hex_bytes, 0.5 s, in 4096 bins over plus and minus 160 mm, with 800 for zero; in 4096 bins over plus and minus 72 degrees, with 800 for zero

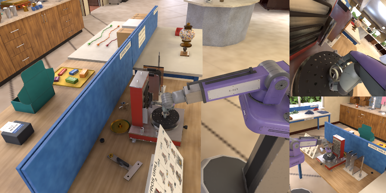R 135 883 1018, 0 100 0, 22 0 97, 44, tips 16 16 122, 23 76 123, 6 75 123, -7 29 64, -17 31 56. Base. Camera 1021, 0 59 81, 100 1 0

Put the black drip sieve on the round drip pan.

7F9805948800800800AF1800800800800800800800800800800800800800800800800800800
